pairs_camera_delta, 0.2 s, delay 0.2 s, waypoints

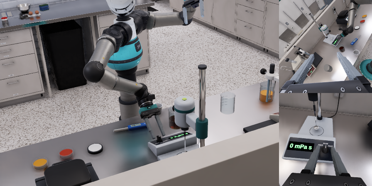R 83 185 1646, 35 87 -36, -92 23 -33, 37. L 271 -373 1841, 0 87 -49, -82 28 50, 80. Camera 980, -7 -89 -45

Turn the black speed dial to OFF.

R: position x=+2 y=+4 z=+0 rotation rx=+0.0 ry=+0.0 rz=-0.1 grip=-6 | L: position x=+0 y=+0 z=+0
